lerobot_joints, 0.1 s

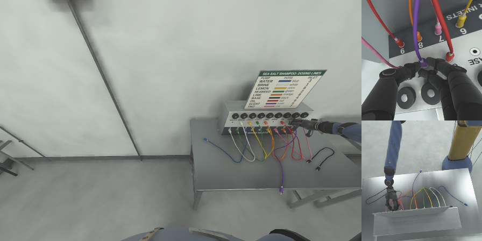R joints 74 79 -106 66 -7 10 23, 835 -957 1041, 78 -6 -62, 27 93 25, 0, tips 0 -13 177, 15 18 178, -15 2 174. Torso joints 924. Base. Camera 138 -14 1745, 73 0 -68, -1 -100 -1
{"j1.pos": 73.8, "j2.pos": 78.8, "j3.pos": -106.1, "j4.pos": 66.0, "j5.pos": -6.5, "j6.pos": 9.8, "j7.pos": 22.7, "grip.pos": 0, "thumb_x.pos": 0.0, "thumb_y.pos": -12.8, "thumb_z.pos": 176.6, "index_x.pos": 15.2, "index_y.pos": 17.9, "index_z.pos": 178.3, "middle_x.pos": -15.2, "middle_y.pos": 1.6, "middle_z.pos": 174.4, "t1.pos": 924.2, "forward.pos": 0.0, "left.pos": 0.0, "turn_left.pos": 0.0}

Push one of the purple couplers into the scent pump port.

{"j1.pos": 73.8, "j2.pos": 78.3, "j3.pos": -106.0, "j4.pos": 65.4, "j5.pos": -6.7, "j6.pos": 9.9, "j7.pos": 22.7, "grip.pos": 0, "thumb_x.pos": 0.0, "thumb_y.pos": -4.6, "thumb_z.pos": 173.4, "index_x.pos": 15.2, "index_y.pos": 2.0, "index_z.pos": 172.3, "middle_x.pos": -15.2, "middle_y.pos": 1.7, "middle_z.pos": 174.3, "t1.pos": 924.2, "forward.pos": 0.0, "left.pos": 0.0, "turn_left.pos": 0.0}
